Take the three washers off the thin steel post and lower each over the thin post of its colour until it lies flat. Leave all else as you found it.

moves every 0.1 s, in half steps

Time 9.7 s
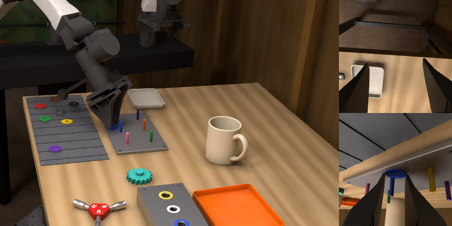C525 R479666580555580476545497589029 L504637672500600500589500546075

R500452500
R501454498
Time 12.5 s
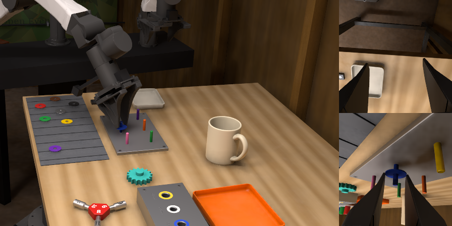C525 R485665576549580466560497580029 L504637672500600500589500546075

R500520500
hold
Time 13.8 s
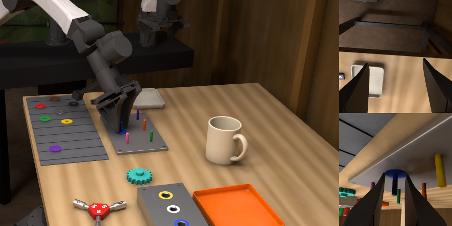C525 R485668576549580465560498580029 L504637672500600500589500546075

R500500500500500500513
hold
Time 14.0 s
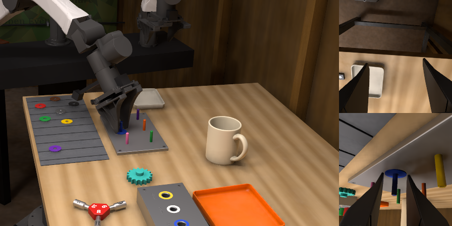C525 R485668576549580466560497580041 L504637672500600500589500546075

hold
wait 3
R498490499
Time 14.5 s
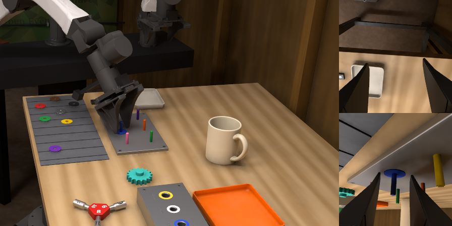C525 R485668576549580465560497580042 L504637672500600500589500546075

R498478499
R496458499
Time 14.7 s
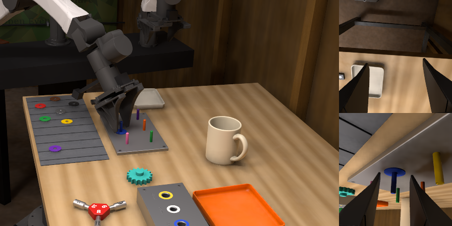C525 R485666576549580466560497580042 L504637672500600500589500546075

R498444499499502502500
R496446507
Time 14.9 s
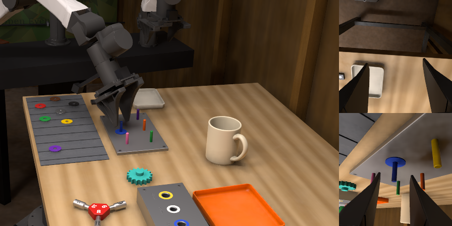C525 R485661576549580465560498580042 L504637672500600500589500546075

R492456519499506502500
R486472540498510501500
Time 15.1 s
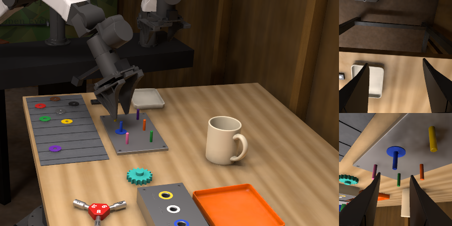C525 R484657578548580465561498579042 L504637672500600500589500546075

R481484561498516501500
R476492580499520504500
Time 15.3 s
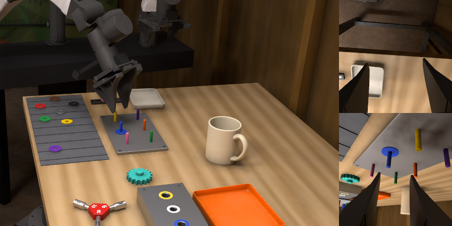C525 R482655583546580462565499576042 L504637672500600500589500546075

R472496594499524504500
R465498602499526504500
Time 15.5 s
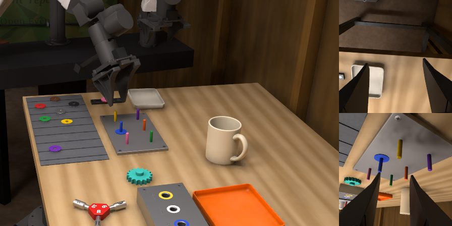C525 R480655592542581458571500571042 L504637672500600500589500546075

R464500604499526504500
R466504605498526506500
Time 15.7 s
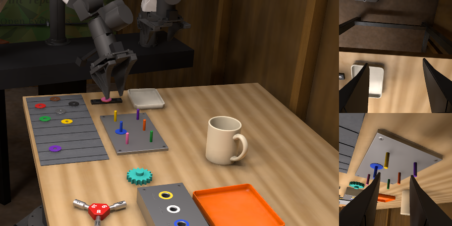C525 R477655602537581455576501565042 L504637672500600500589500546075

R467506603498526506500
R468510593498524506500
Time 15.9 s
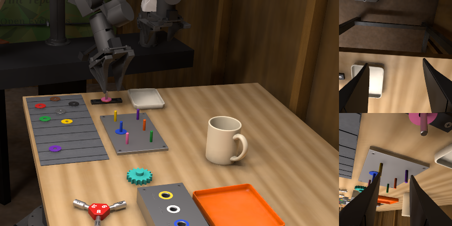C525 R474655611532581451581503558042 L504637672500600500589500546075

R472512577499520504500
R481518555499514502500
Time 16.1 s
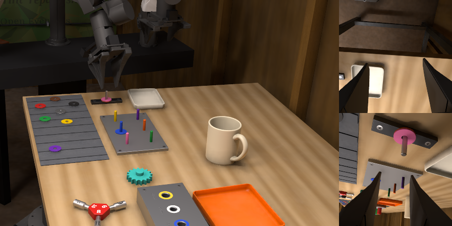C525 R471657619527582449585504552042 L504637672500600500589500546075

R488524534499508502500
R493534517
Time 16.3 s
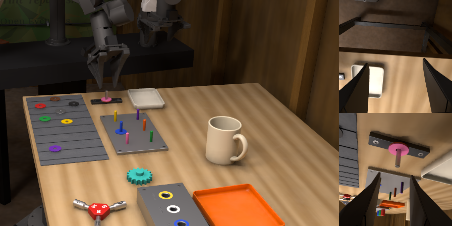C525 R470659623525582448587505550042 L504637672500600500589500546075

R498540506
R499540502
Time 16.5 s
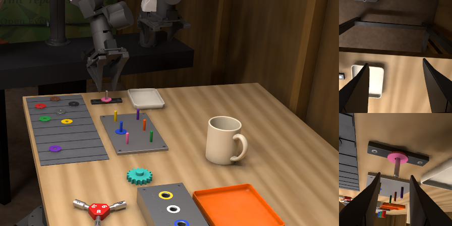C525 R470662624525582448587505549042 L504637672500600500589500546075

R498532499498502499500
R498524499
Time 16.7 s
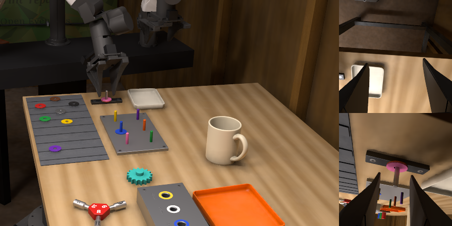C525 R470666624525582448587505549042 L504637672500600500589500546075

R500518500
hold
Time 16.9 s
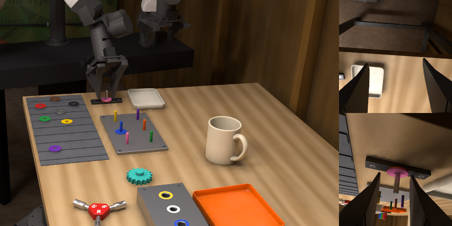C525 R470667624525581447587505549042 L504637672500600500589500546075

hold
R501504502500500500495
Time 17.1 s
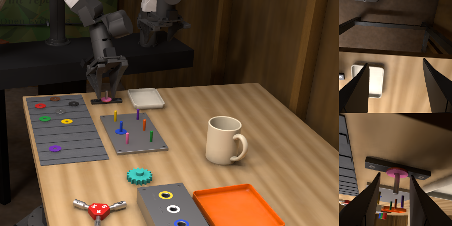C525 R470667624525581447587505549041 L504637672500600500589500546075

R501504504
R499504504502500501495
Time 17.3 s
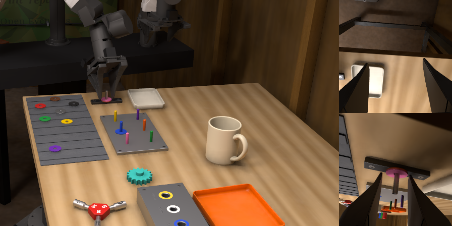C525 R470667624525581447587505549036 L504637672500600500589500546075

hold
R499504504502500501495
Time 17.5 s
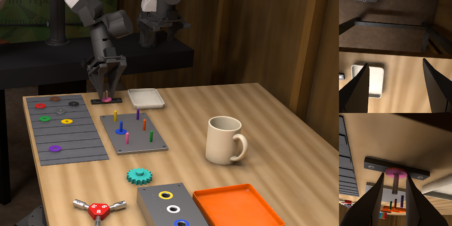C525 R470667624525581447587505549031 L504637672500600500589500546075

hold
R498506501501500502495
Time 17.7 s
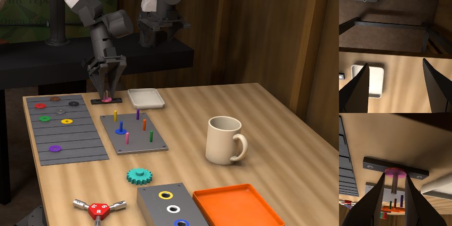C525 R470667624525581447587504549029 L504637672500600500589500546075

hold
R497504503
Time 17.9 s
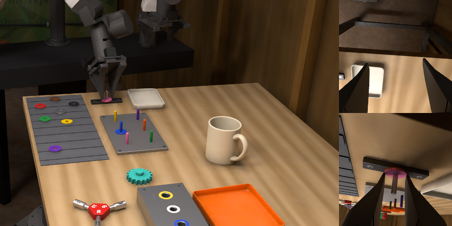C525 R470667624525581447587505549029 L504637672500600500589500546075

R497504503
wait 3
R498494501
R499480502
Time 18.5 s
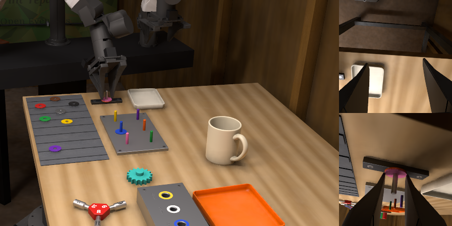C525 R470667624525581447587505548029 L504637672500600500589500546075

R499462502
R500448500
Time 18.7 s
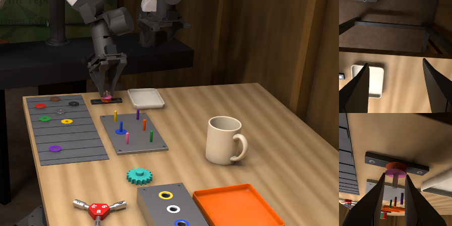C525 R470664624524582447587505549029 L504637672500600500589500546075

R501452502
R499464502
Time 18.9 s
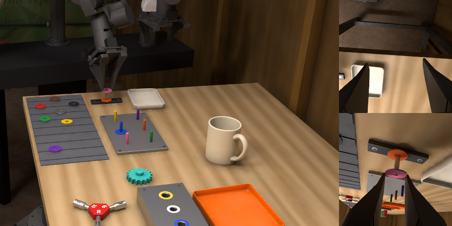C525 R470659624524581447587505549029 L504637672500600500589500546075

R499480502
hold
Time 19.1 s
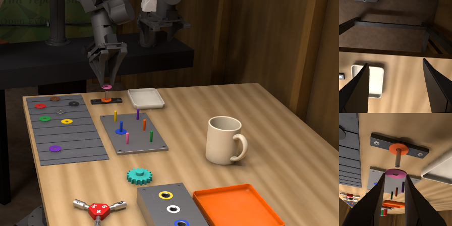C525 R470657624524582448587505549029 L504637672500600500589500546075

R502496501501500498500
hold
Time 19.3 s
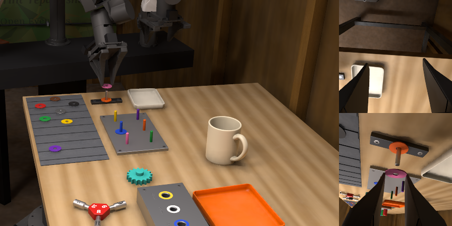C525 R470657624524582448587505549029 L504637672500600500589500546075

hold
R504496493498498499500
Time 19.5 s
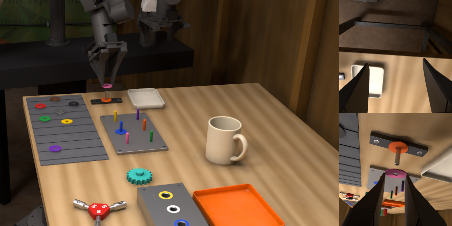C525 R470657624525582448587505549029 L504637672500600500589500546075

R508492480499496498500
R517490457497492495500
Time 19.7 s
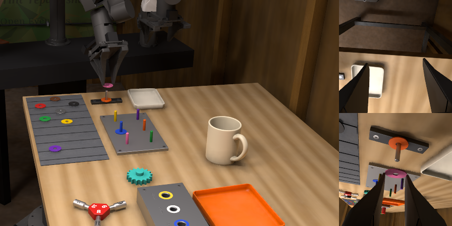C525 R471656622526581447586505550029 L504637672500600500589500546075

R524494434495490494500
R531496411492486493500
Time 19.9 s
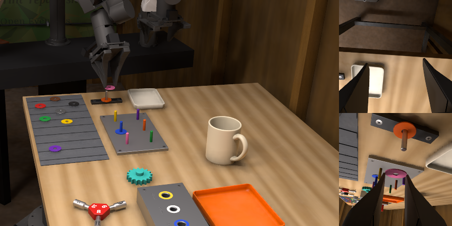C525 R473655615529580447585504553029 L504637672500600500589500546075

R535496398492482493500
R538498390492482493500
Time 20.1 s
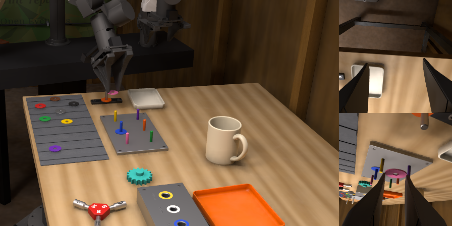C525 R477655605534577447581504558029 L504637672500600500589500546075

R539500384492482493500
R537500384490482493500
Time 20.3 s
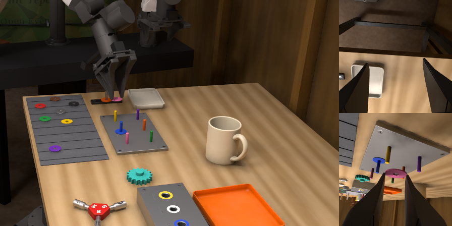C525 R480655594539575447578504562029 L504637672500600500589500546075

R537500386490480493500
R538502388490482493500
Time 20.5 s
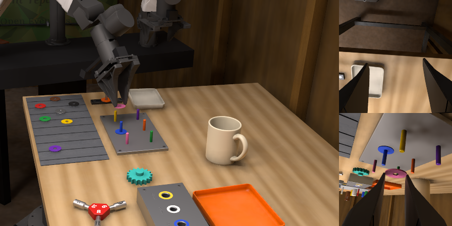C525 R484655583544572447574504567029 L504637672500600500589500546075

R538502390492482493500
R534502402492484493500
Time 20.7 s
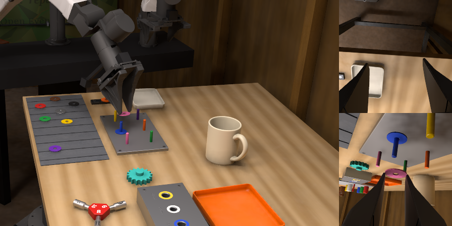C525 R487655573549570448570504571028 L504637672500600500589500546075

R529504417494486494500
R519508439495490496500
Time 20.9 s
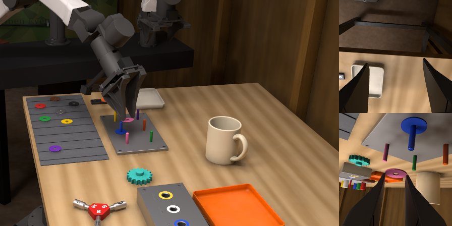C525 R490655566552568448567504574028 L504637672500600500589500546075

R512508462497494497500
R503512478
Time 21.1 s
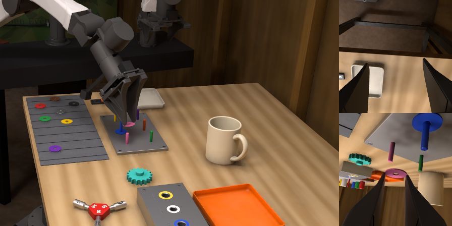C525 R490656563553567448566505575028 L504637672500600500589500546075

R498514487
R498510493
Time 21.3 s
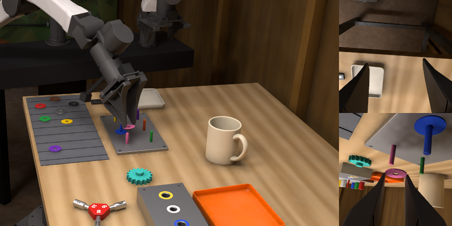C525 R490658562553567448566505575028 L504637672500600500589500546075

hold
hold
hold
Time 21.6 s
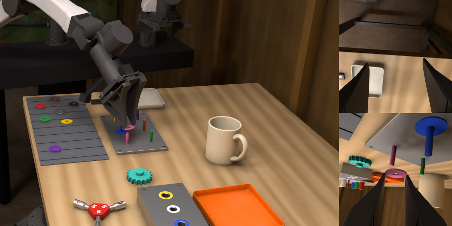C525 R490658561554567448566505575028 L504637672500600500589500546075

R500506494
R497510489500498500500
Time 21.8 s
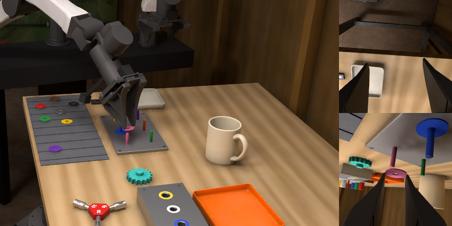C525 R490659561553567449566505575028 L504637672500600500589500546075

R499508489
R500508492
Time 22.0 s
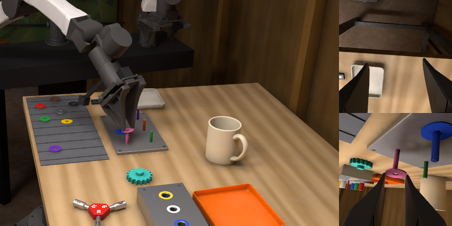C525 R490659560554567449566505575028 L504637672500600500589500546075

R500512494
R499514496
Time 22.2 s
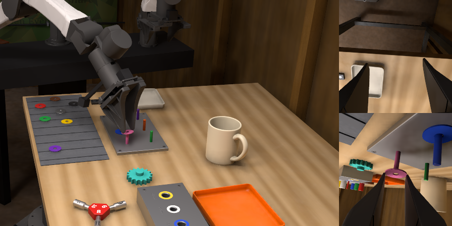C525 R490660560554567449566505575028 L504637672500600500589500546075

R501510498
R501506498
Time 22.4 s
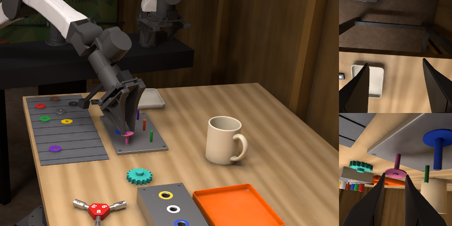C525 R490661559554567449566505575028 L504637672500600500589500546075

hold
hold
R500510500501500498500
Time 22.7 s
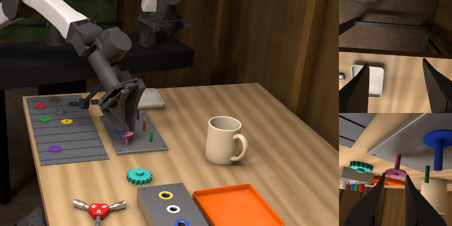C525 R490661559554567449566505575028 L504637672500600500589500546075

R500520500503500497500
R500528500506500495500
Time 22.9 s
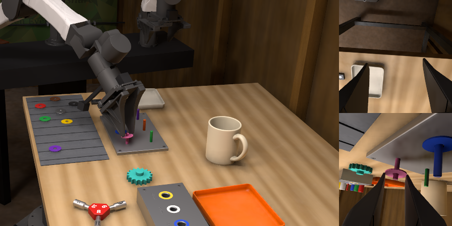C525 R489663559554567449566503575028 L504637672500600500589500546075

R501530498506500494500
R500528500
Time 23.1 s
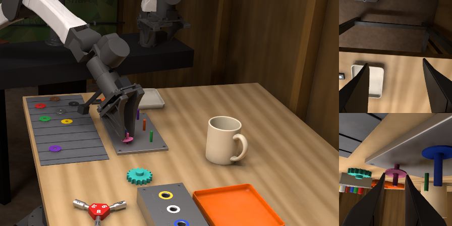C525 R489666559556567451566501575028 L504637672500600500589500546075

R500522500503500497500
hold
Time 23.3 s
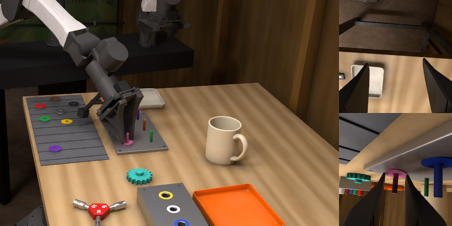C525 R490667559556567451566499575028 L504637672500600500589500546075

hold
hold
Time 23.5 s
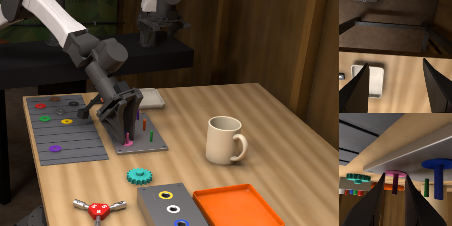C525 R490668559557566451566499575028 L504637672500600500589500546075

R498506499502500501513
hold
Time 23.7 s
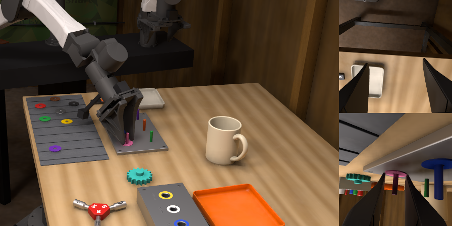C525 R490668559557567451566499575030 L504637672500600500589500546075

hold
hold
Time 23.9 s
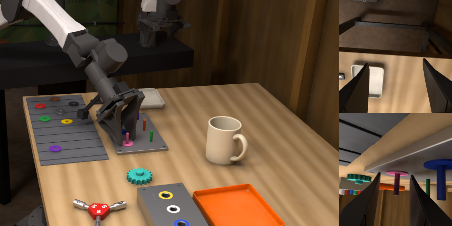C525 R490668559557566451566499575041 L504637672500600500589500546075

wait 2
R499494502
R499480504
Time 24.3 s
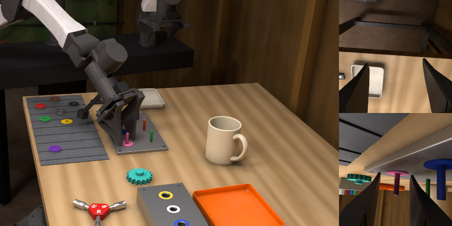C525 R490667559557567451566499575041 L504637672500600500589500546075

R499460504
R499446504
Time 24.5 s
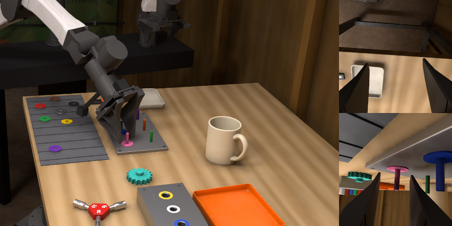C525 R489664559556567452566499575041 L504637672500600500589500546075

R497448510
R494460521502504501500
